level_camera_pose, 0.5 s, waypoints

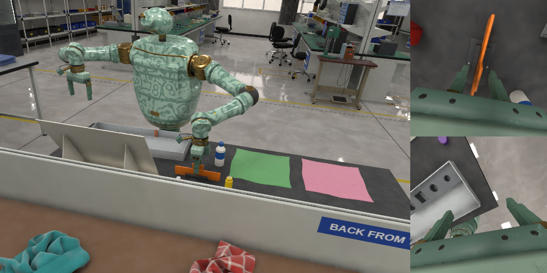R -585 512 1387, 0 100 1, -89 0 45, 110. L 15 679 1046, -1 100 0, 20 0 98, 41. Base. Camera 1531, 3 45 89, 100 -7 0
R354628597500600501411500545110 L504670511499600500520500598041 B500500500

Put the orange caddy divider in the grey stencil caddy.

L504671511499600500520500598001
